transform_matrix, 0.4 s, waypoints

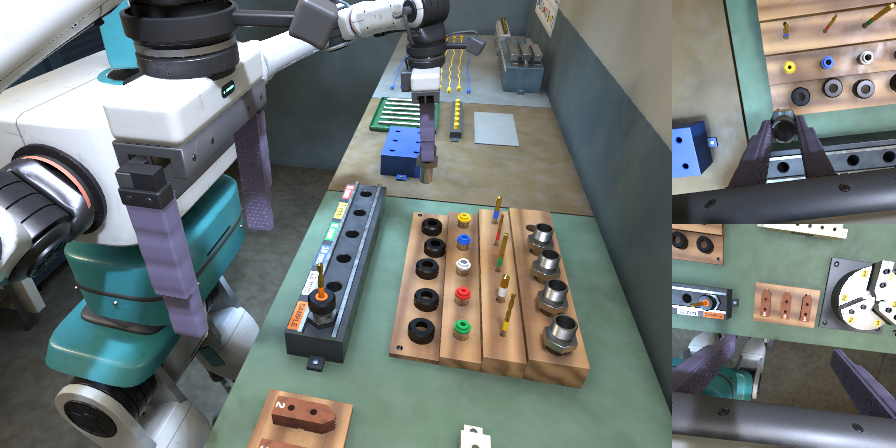R 307 -256 327, 0 0 -100, 0 -100 0, 128. L 435 317 174, 10 1 -99, 5 -100 -1, 31. Base. Camera 479 -535 581, -22 79 -57, 97 25 -2
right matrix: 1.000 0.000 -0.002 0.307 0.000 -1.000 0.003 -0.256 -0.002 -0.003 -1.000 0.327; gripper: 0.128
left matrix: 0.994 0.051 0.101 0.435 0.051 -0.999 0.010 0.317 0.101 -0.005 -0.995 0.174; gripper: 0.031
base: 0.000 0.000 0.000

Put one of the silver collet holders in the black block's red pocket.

right matrix: 1.000 0.000 0.000 0.307 0.000 -1.000 0.003 -0.256 0.000 -0.003 -1.000 0.328
left matrix: 0.995 0.052 0.090 0.311 0.051 -0.999 0.007 0.334 0.091 -0.003 -0.996 0.138; gripper: 0.023
